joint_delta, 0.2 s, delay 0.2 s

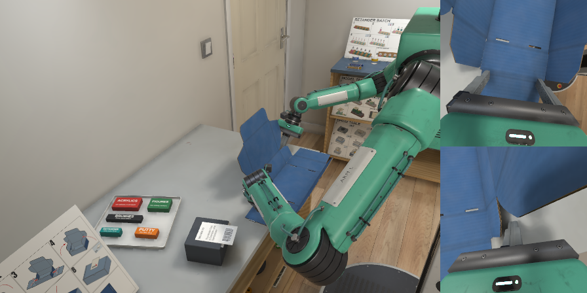R joints 29 40 -52 93 67 -56 124, 564 -167 848, 18 51 -84, 98 -6 18, 0. L joints 24 52 -57 107 70 -58 130, 440 203 838, 1 -47 -88, -100 -1 0, 104. Torso joints 787. Base. Camera 63 1026 1649, 49 -71 -52, -85 -53 -7

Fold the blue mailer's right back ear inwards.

R460542497622405478608500 L493495494491478511503500 T499 B500500500
